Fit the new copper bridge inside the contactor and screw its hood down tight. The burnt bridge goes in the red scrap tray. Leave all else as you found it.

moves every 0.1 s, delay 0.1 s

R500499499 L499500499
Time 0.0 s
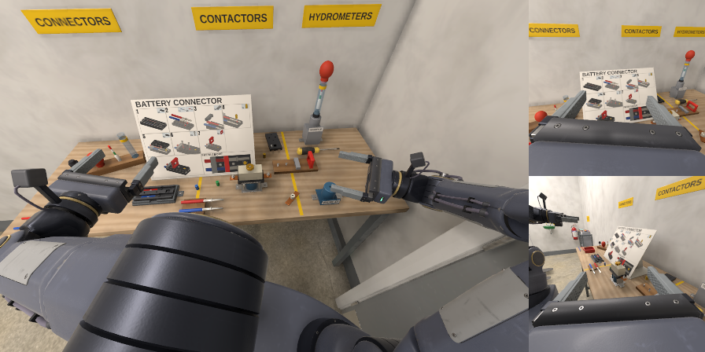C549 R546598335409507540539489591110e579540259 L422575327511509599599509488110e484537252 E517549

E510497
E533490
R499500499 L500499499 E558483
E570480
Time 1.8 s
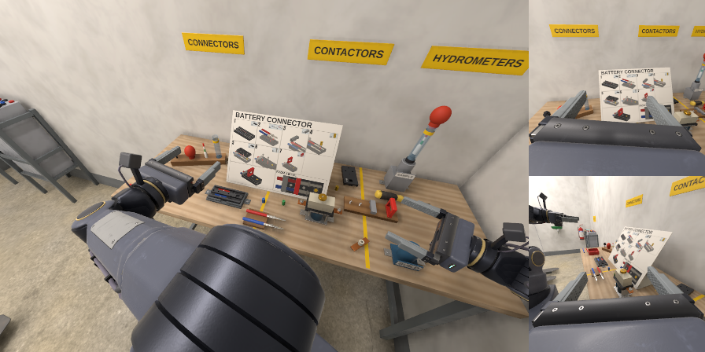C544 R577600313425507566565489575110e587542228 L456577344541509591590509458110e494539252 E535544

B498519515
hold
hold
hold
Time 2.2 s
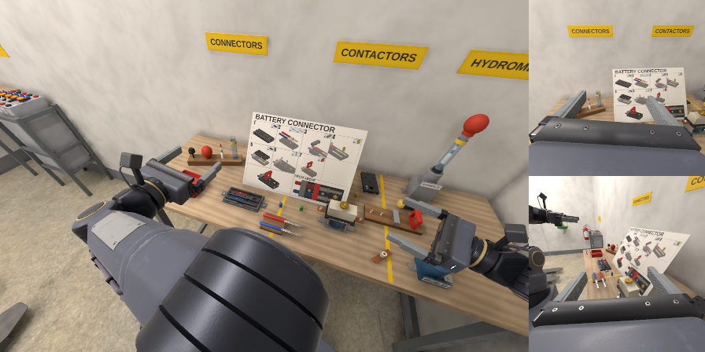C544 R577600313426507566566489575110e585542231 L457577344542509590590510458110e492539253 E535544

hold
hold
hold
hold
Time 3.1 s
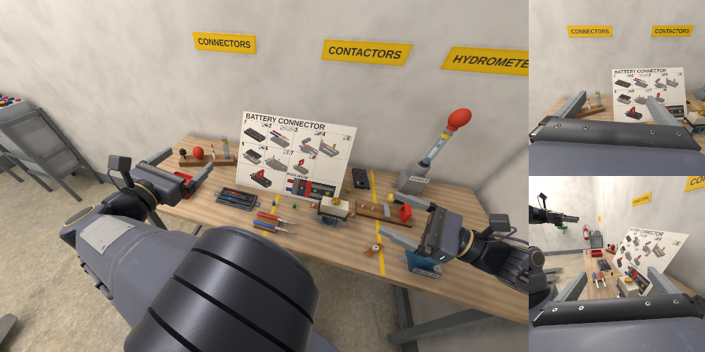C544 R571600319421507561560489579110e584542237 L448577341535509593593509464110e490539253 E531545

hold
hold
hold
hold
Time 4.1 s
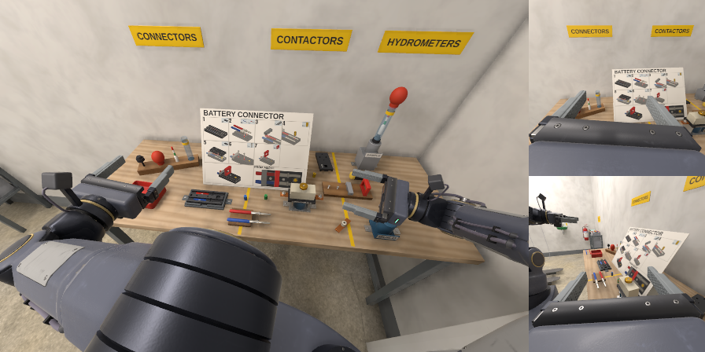C546 R554599331412507547547493588110e581541252 L429577331518509598598510481110e486538252 E521546

R488498515473508517460
R486498519465511522460
R485499521461513525462
R485499523459514528500
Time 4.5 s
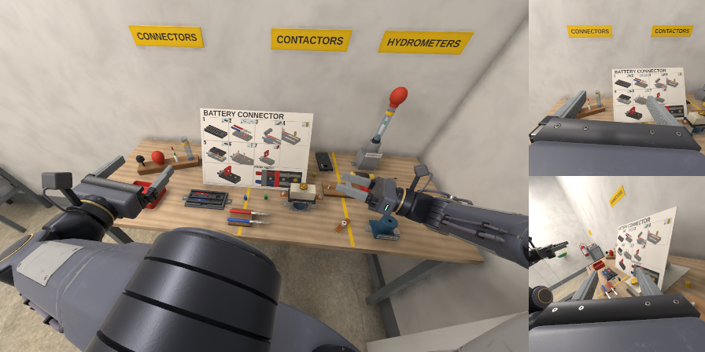C546 R549599338417506555552539576062e579541253 L429577331518509598598510481110e486538252 E521546

R486500523460515530500
R488501522460516531500
R490501521461516532500e490497500
R492502520463517533500
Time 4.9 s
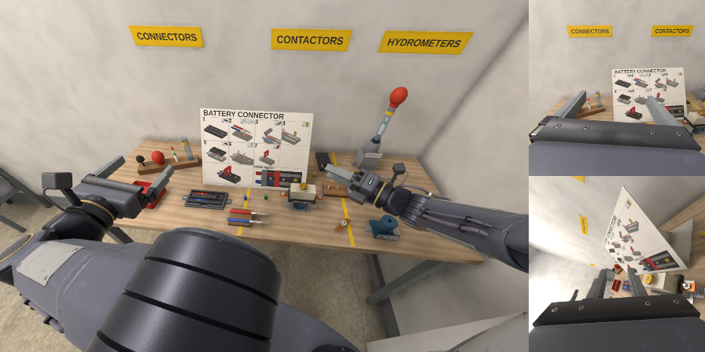C546 R543599348428508569532591524038e576540253 L429577331518509598598509481110e486538252 E521546

R492504521463518534500
R494504519465519534500
R496504518466520535500
R497505517467521536500
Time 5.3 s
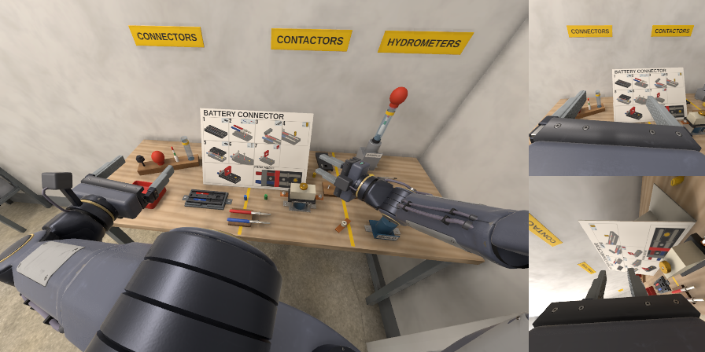C546 R540601358442514580481593470038e572539253 L429577331518509598598509481110e486538252 E521546

R498506515469522535500
R498507514470524536500
R499507512470525536500
R499507509471526534500
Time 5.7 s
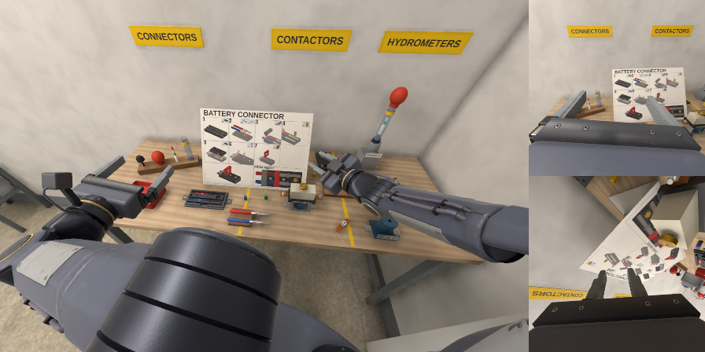C546 R539604365459527587426547451038e571538254 L429577331518509598598509481110e486538252 E521546

R500506507472528533500
R498506504473528532500
R497506501472529531500
R496505497471530530500e489499504
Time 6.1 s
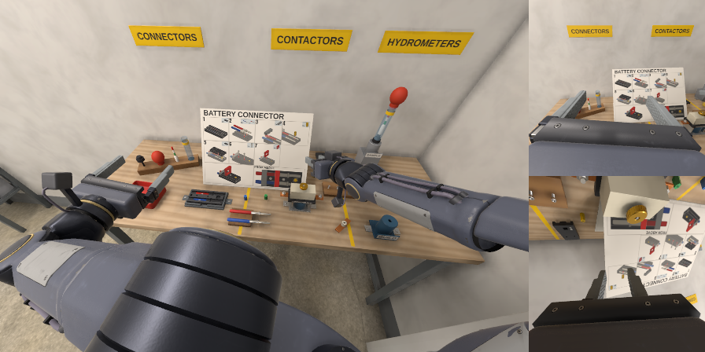C546 R539607369476547585403485481038e569538254 L429577331518509598598509481110e486538252 E521546

R494503494472530527500e489500505
R494501490471530526500e488501507
R493499487469531525500e487501510
R493499485469532522500e485503514
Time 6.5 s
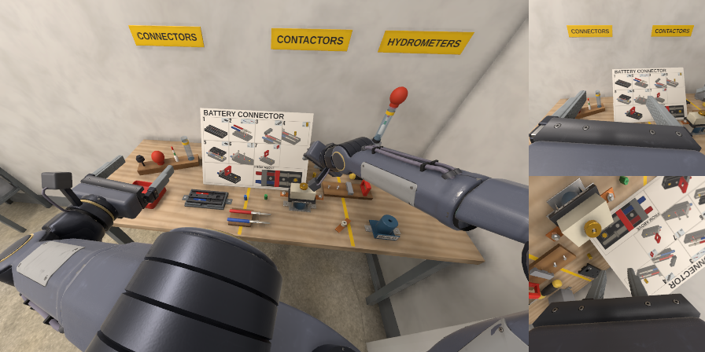C546 R536608367485572568423449538038e564538256 L429576331518509598598509481110e486538252 E521546

R494500484469534520500
R495503484471536517500
R497505485472539514500
R498509488475542510500
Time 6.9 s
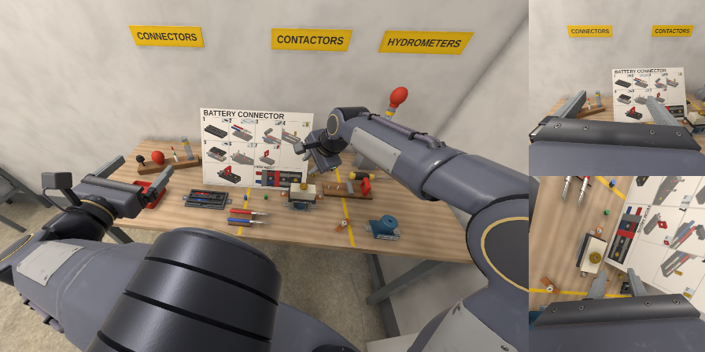C546 R533608361486592537473460588038e558540264 L429577331518509598598509481110e486538252 E521546

R499512491478544506500
R499514493481544503500
R500514495485541500500
R500513496490536498500
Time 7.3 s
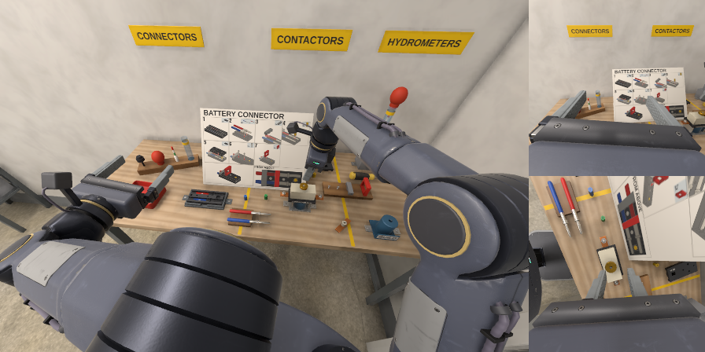C546 R533613357490599512538493592038e549545273 L429577331518509598598509481110e486538252 E521546

R499511497492533497500
R500508498495527497500
R500507498497521496500
R500505498498515497500
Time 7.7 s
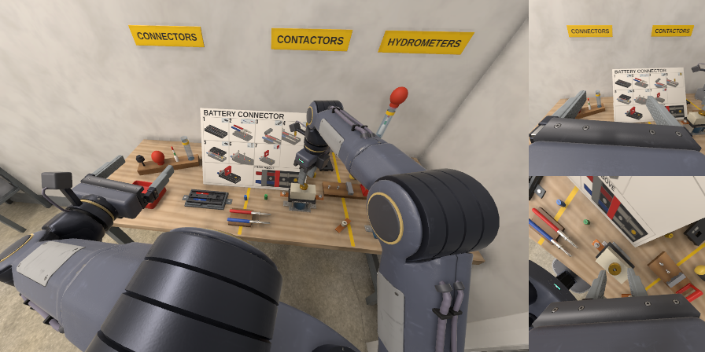C546 R532618356497600502577501564038e542548277 L429577331518509598598509481110e486538252 E521546

R500503498499510498500
R500501499499505499500
hold
hold
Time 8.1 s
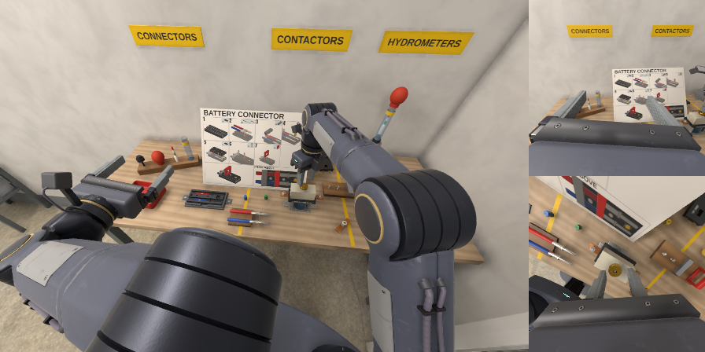C546 R532620356500600500586500551038e539550279 L429577331518509598598509481110e486538252 E521546

hold
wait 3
R501498497
hold
hold
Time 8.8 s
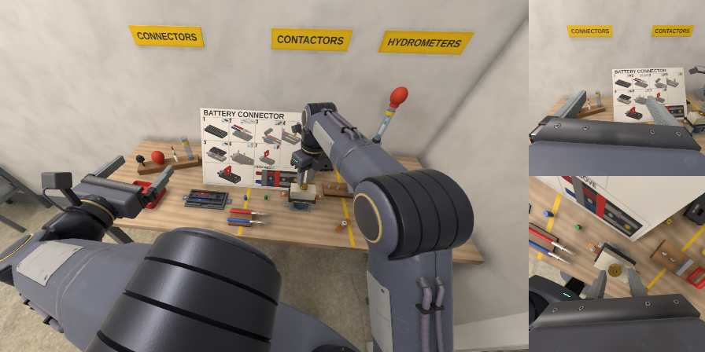C546 R532620355500600500586500551038e539550278 L429577331518509598598509481110e486538252 E521546

hold
R499507497
R499514495
R499515495
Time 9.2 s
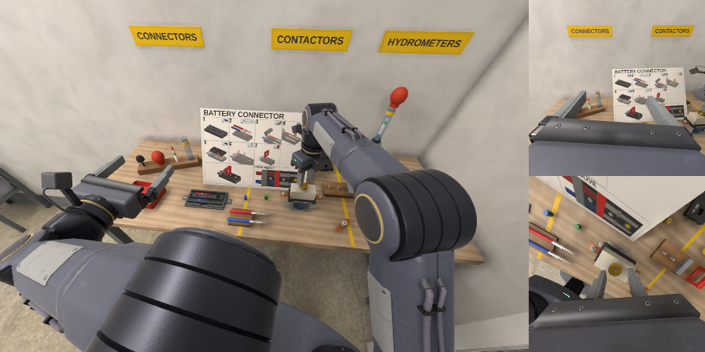C546 R532621355500600500586500551038e539550278 L429577331518509598598509481110e486538252 E521546

R500512497
R500506499
R500501499
hold
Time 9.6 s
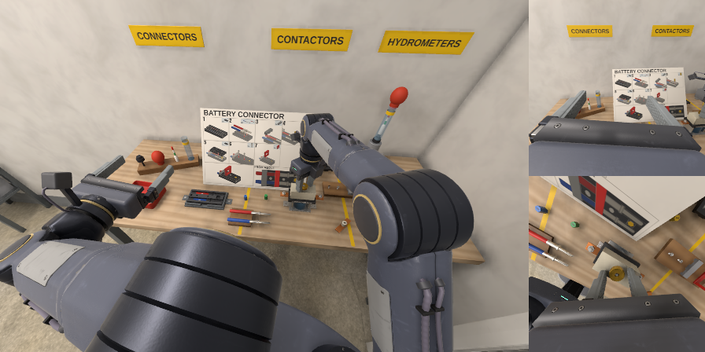C546 R532627354500600500586500551038e538550278 L429577331518509598598509481110e486538252 E521546

hold
R500499499501500500462
hold
hold
hold
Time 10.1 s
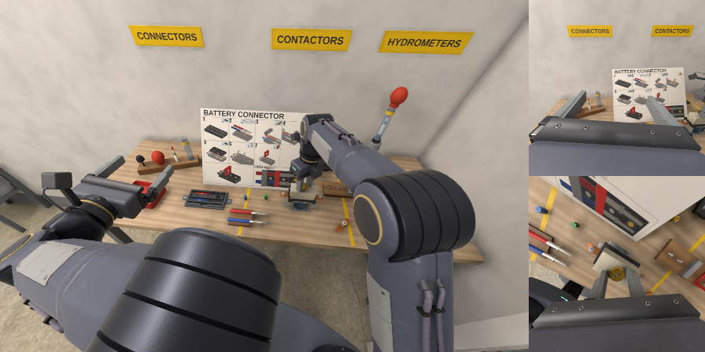C546 R532626354500600501586499551028e538549278 L429577331518509598598509481110e486538252 E521546

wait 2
R500500498500499501500
R500500499500493500500
R500500499499484500500
R500500499500466500500
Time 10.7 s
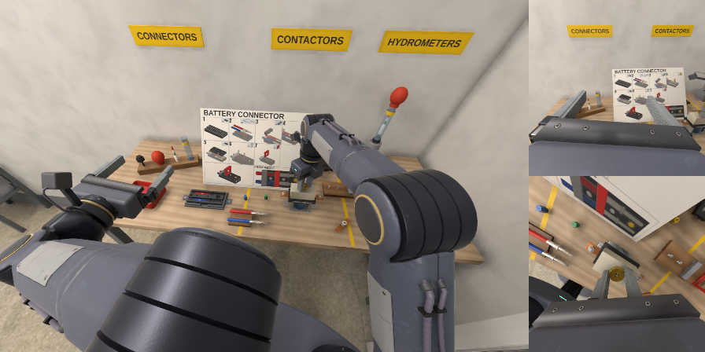C546 R532626354500600501584499554027e539549278 L429577331518509598598509481110e486538252 E521546

R500500498500450500500
R500500498500442500500
R499500498500440500500
R499499498500441500500
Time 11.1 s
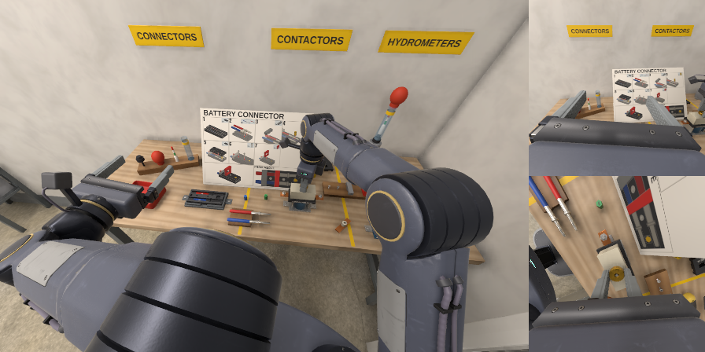C546 R532626354500600501533499594027e544549279 L429577331518509598598509481110e486538252 E521546

R499499497499441500500
R499499497499440500500
R499499496499441500500
R499499496499440500500
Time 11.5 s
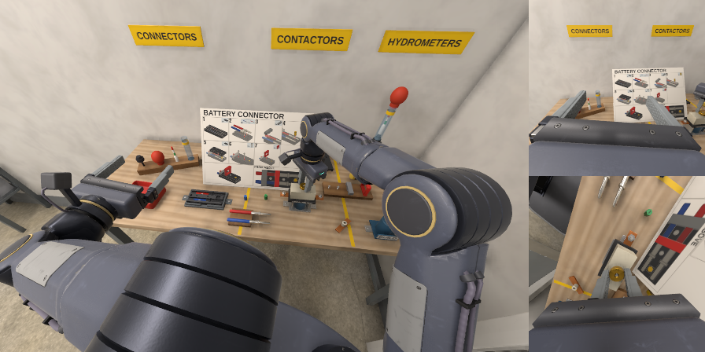C546 R532626355501600501448499585027e550550280 L429577331518509598598509481110e486538252 E521546

R499499496499441500500
R500499495499440500500
R500499495499440500500
R501499496499440500500
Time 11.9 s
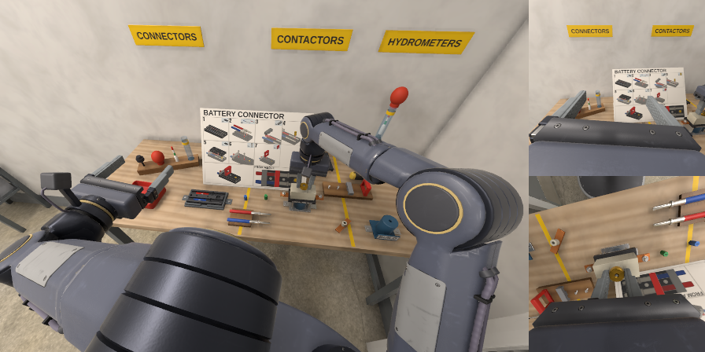C546 R532626355500600502401500513027e557551281 L429577331518509598598509481110e486538252 E521546

R501499496499439499500
R501499496499440499500
R501499496499441499500
R501499496499440499500
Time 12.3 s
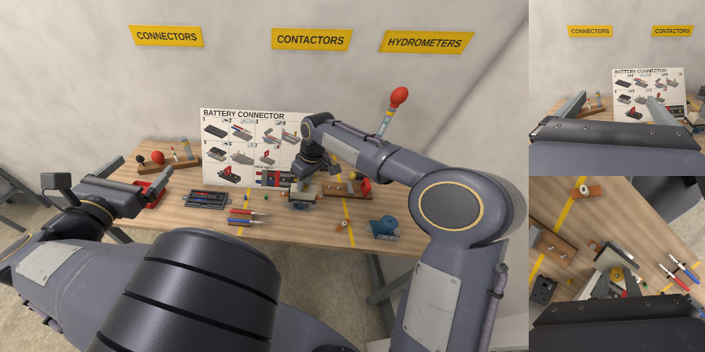C546 R532626355499600501427500431026e562553283 L429577331518509598598509481110e486538252 E521546

R502499496499440499500
R502499497500440499500
R502499497500441499500
R502499497500440499500
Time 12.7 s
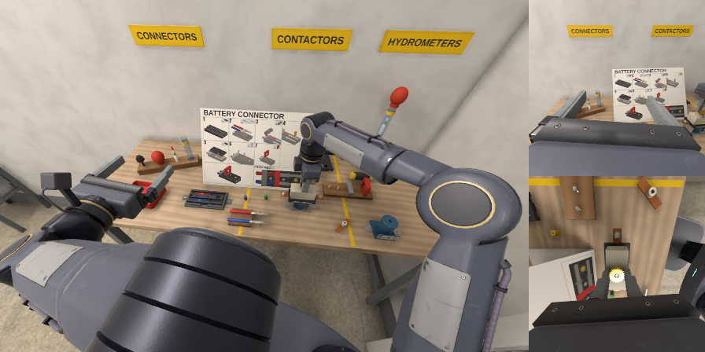C546 R531626354499600501508501400026e567556285 L429577331518509598598509481110e486538252 E521546

R502498497500440500500
R502497497500440500500
R502497498500440500500
R501496498500441500500e511510506
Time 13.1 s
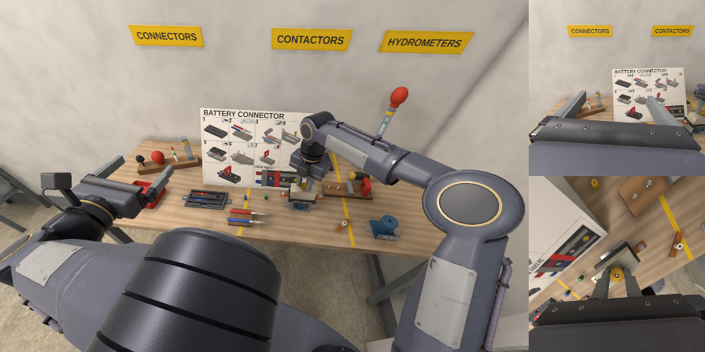C546 R532626354500600500583501445026e572559287 L429577331518509598598509481110e486538252 E521546

R501496498500444500500e510510506
R501496498500466500500e506506503
hold
hold
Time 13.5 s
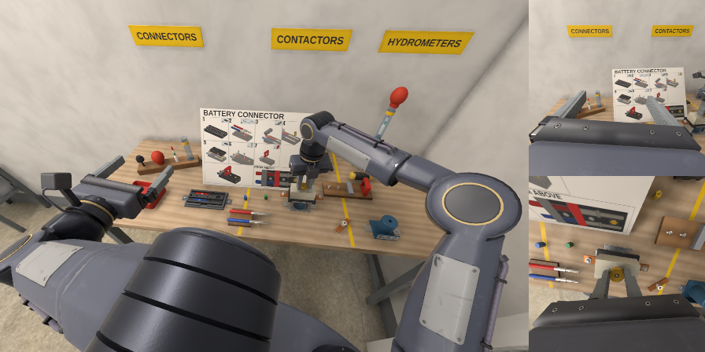C546 R532626354500600500599500515026e575563289 L429577331518509598598509481110e486538252 E521546

hold
R500499499500500500500
hold
hold
hold
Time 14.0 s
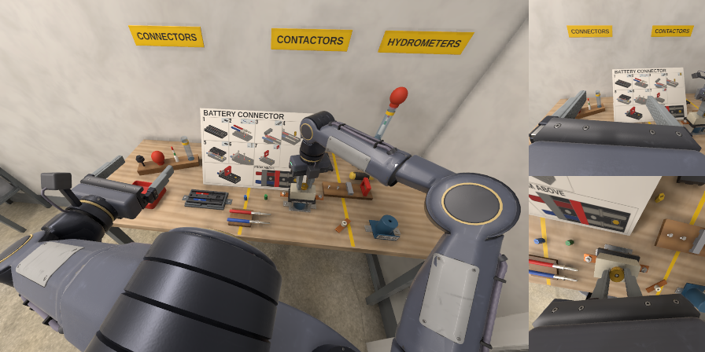C546 R532626354500600500599500517026e575564289 L429577331518509598598509481110e486538252 E521546

R501498498500507500511
R501497498500517500500
R501497498500535500500
R501498498500551500500
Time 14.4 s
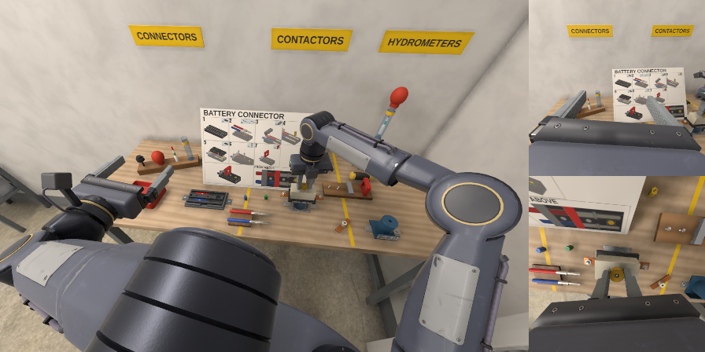C546 R532626354500600500600500499026e575563289 L429577331518509598598509481110e486538252 E521546

R501498498500558500500
R500499499500559500500
R500500499500559500500
R500500499500559500500
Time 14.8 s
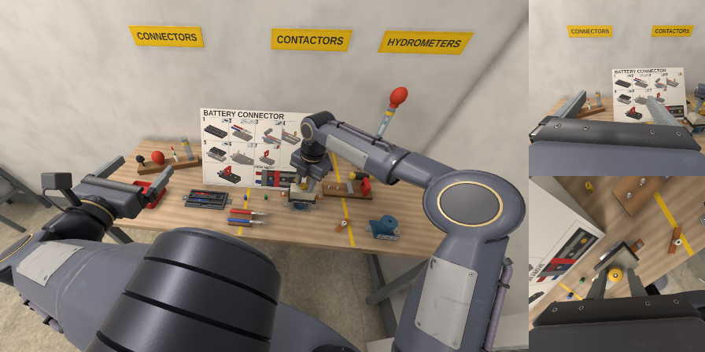C546 R532626354500600500564500423037e571559287 L429577331518509598598509481110e486538252 E521546

R500500499500558500500
R500500499500559500500
R500499499500560500500
R500499499500559500500
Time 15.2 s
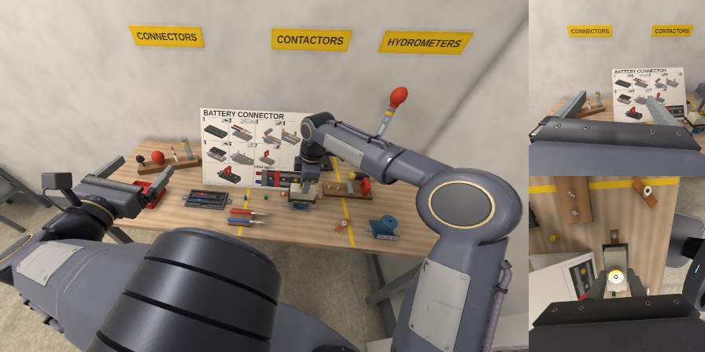C546 R532626354500600501481500402037e566555285 L429577331518509598598509481110e486538252 E521546

R500499499500559500500
R500499499500559500500
R500499499500559500500
R500499499500559500500
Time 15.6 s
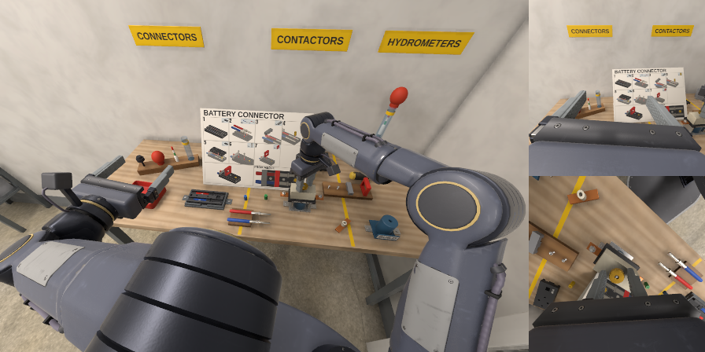C546 R532626354500600500412500453037e561553283 L429577331518509598598509481110e486538252 E521546

R500499499500560500500
R500500499500560500500
R500500499500559500500e491498498
R500499499500558500500
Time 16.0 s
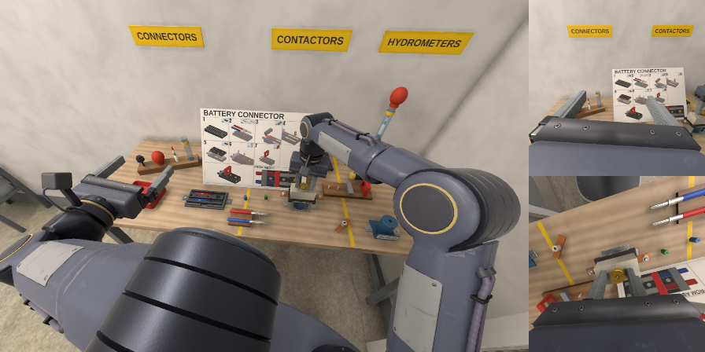C546 R532626354500600500408500540037e555551281 L429577331518509598598509481110e486538252 E521546

R501499499500559500500
R500499499500560500500
R500499499500559500500
R500499499501559500500
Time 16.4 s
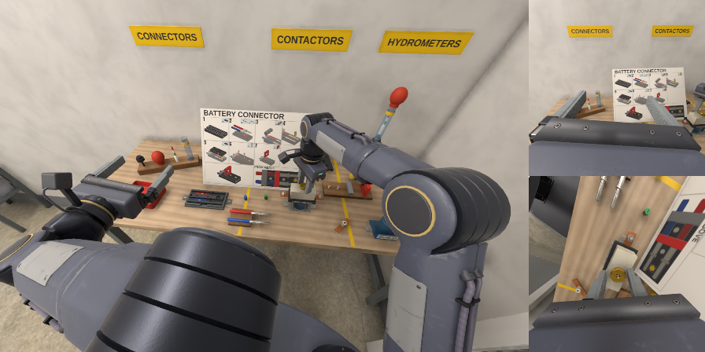C546 R532626354500600500474500597037e550550280 L429577331518509598598509481110e486538252 E521546

R500500498501558500500
R500500498500558500500
R500499499500559500500
R500499499500556500500
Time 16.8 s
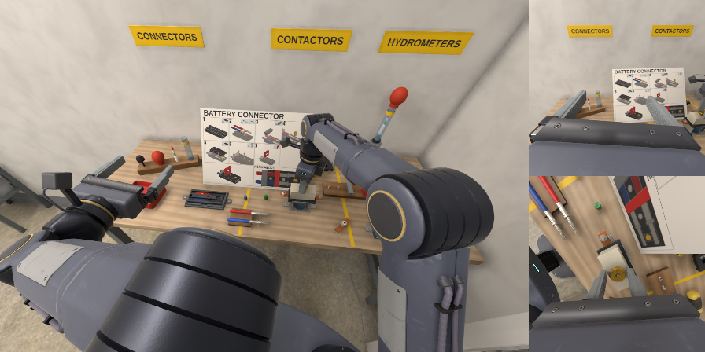C546 R532626354500600500558500582037e543549279 L429577331518509598598509481110e486538252 E521546

R500499499500535500500
hold
hold
hold
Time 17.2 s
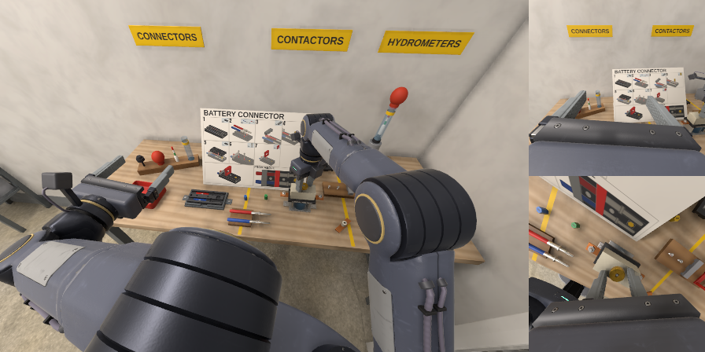C546 R532626354500600500586500551037e539550278 L429577331518509598598509481110e486538252 E521546

R501499499500493500485
R501499499500484500500
R500499499501466500500
R500499499501449500500
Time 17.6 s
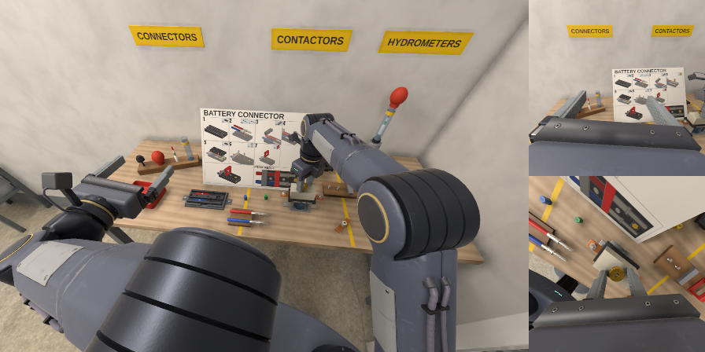C546 R532626354500600500576500565031e540550278 L429577331518509598598509481110e486538252 E521546

R500499498500442500500
R499499498500441500500
R499499498500441500500
R499499497499441500500
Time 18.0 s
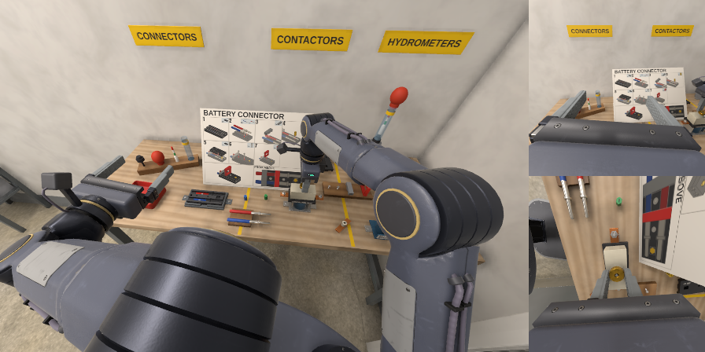C546 R532626354500600501500499600027e546549279 L429577331518509598598509481110e486538252 E521546

R499499497499441500500
R499499496499440500500
R499499496499441500500
R500499496499441500500
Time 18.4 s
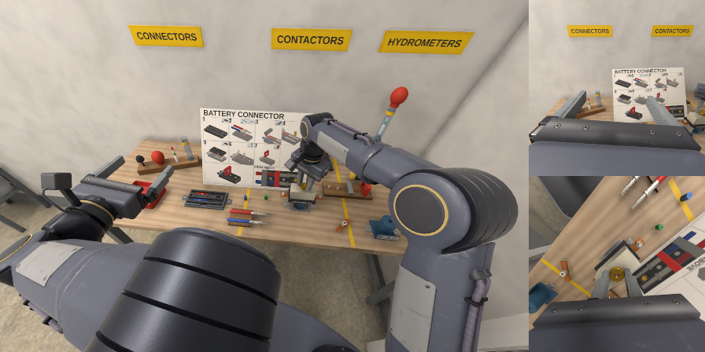C546 R532626355500600501422500562027e552550280 L429577331518509598598509481110e486538252 E521546

R501499497499442500500
R501499497499441500500
R501499497499440500500
R501499497499440499500
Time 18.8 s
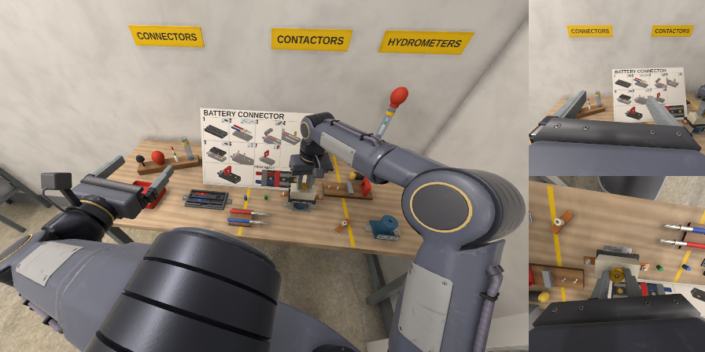C546 R532626354500600501402500479027e558552282 L429577331518509598598509481110e486538252 E521546

R501499497500441499500
R501499497500440500500
R501499497499440500500
R501499497499441499500
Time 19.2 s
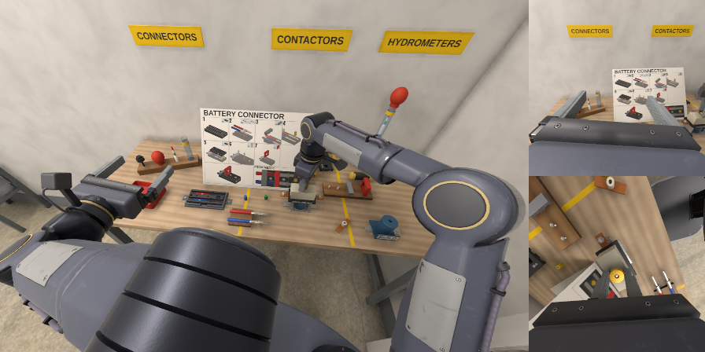C546 R532626354499600501455501411027e564554283 L429577331518509598598509481110e486538252 E521546

R501499497500440499500
R501498497500441500500
R501498497500441500500
R501498497500440500500
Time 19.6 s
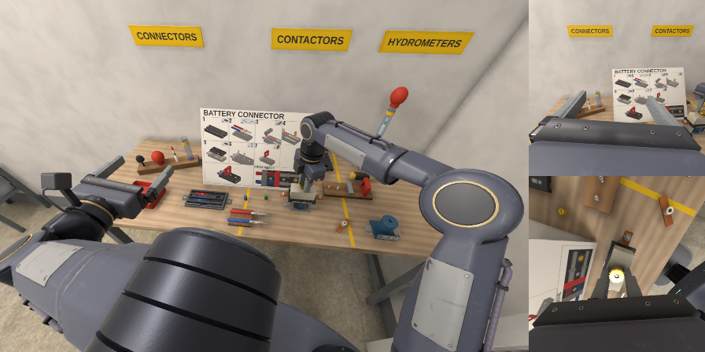C546 R532626354500600501541501409027e569557285 L429577331518509598598509481110e486538252 E521546

R501497497500441500500
R501496497500440500500
R501496497500442500500
R501496497500444500500
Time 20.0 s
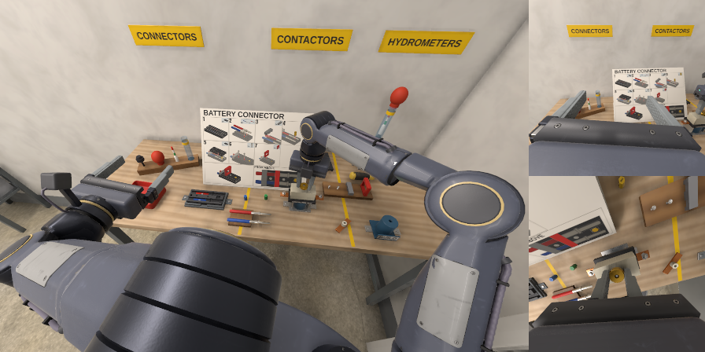C546 R532626354500600501597501474027e573560287 L429577331518509598598509481110e486538252 E521546

R501495497500464500500
hold
hold
hold
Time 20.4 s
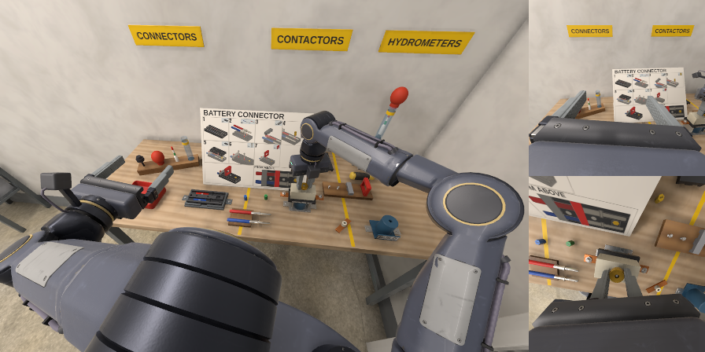C546 R532626354499600501599501517027e575563288 L429577331518509598598509481110e486538252 E521546

R500499499500500500500
hold
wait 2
R501498498500507500510
R501497497500517499500
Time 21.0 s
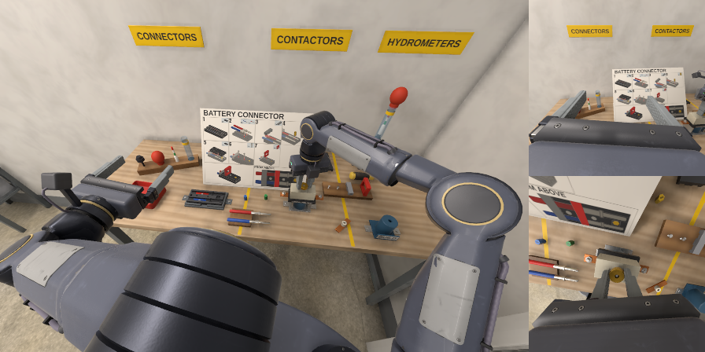C546 R532626355499600501599501517027e575563289 L429577331518509598598509481110e486538252 E521546

R501497497499535499500
R501497497499551500500
R501498498500559500500
R500500499500559500500
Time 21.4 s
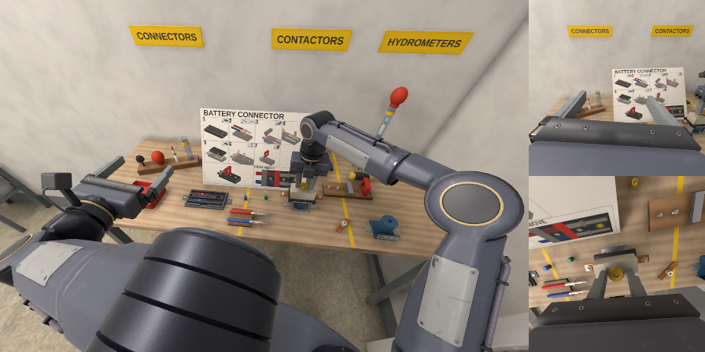C546 R532626354500600500595500469037e573560288 L429577331518509598598509481110e486538252 E521546

R500501499500558500500
R500500499500560500500
R500499499500559500500
R500499499500560500500
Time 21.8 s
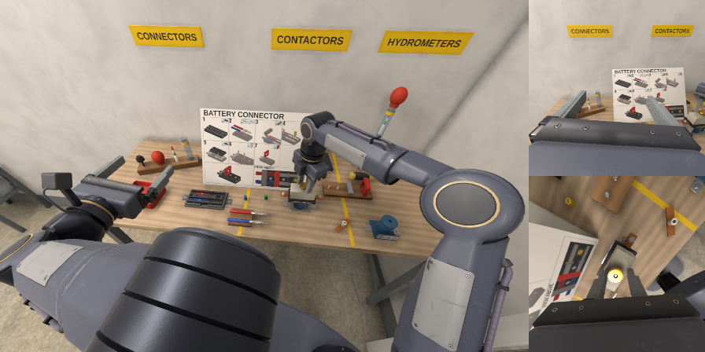C546 R532626354500600500536500407037e568557285 L429577331518509598598509481110e486538252 E521546

R500500499500558500500
R500500499500558500500
R500499499500559500500
R500499499500559500500
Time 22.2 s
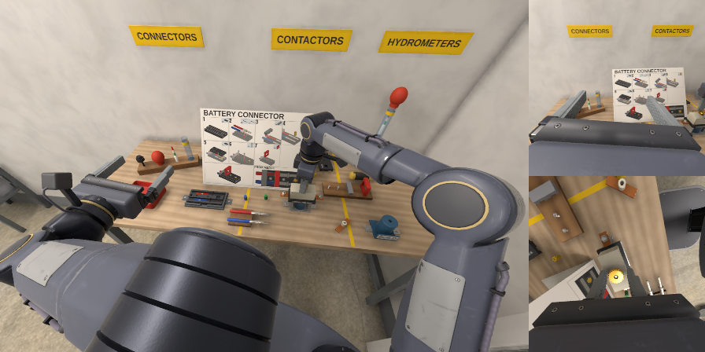C546 R532626354500600500449500414037e563554283 L429577331518509598598509481110e486538252 E521546

R501499499500559500500
R500499499500559500500
R500499499500559500500
R500499499500560500500
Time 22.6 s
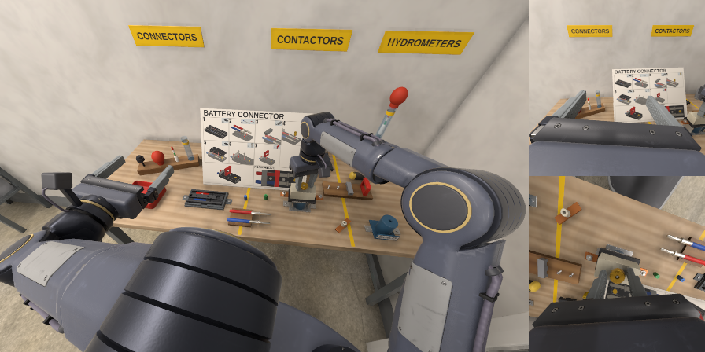C546 R532626354500600500401500485037e557551282 L429577331518509598598509481110e486538252 E521546

R500500499500559500500
R500500499500560500500
R500499499500560500500
R500499499500560500500
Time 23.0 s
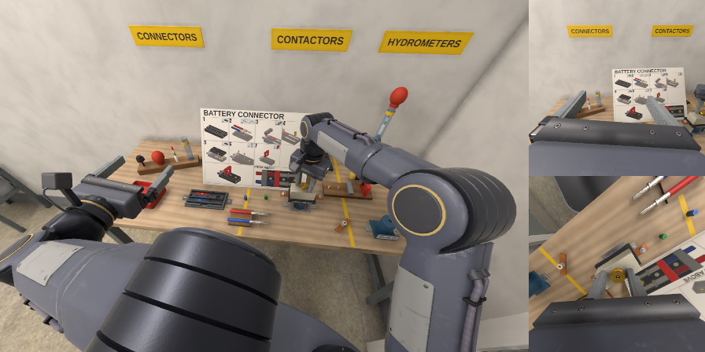C546 R532626354500600500426500567037e551550280 L429577331518509598598509481110e486538252 E521546

R500499498500559500500
R500499498501558500500
R500499499501560500500
R500499499500559500500
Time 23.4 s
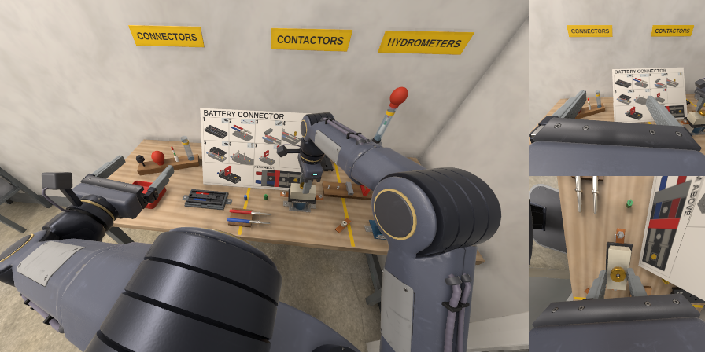C546 R532626354500600500507500600037e544549279 L429577331518509598598509481110e486538252 E521546

R501500499500559500500
R500499499500555500500
R500499499500534500500
R500499499500513500500
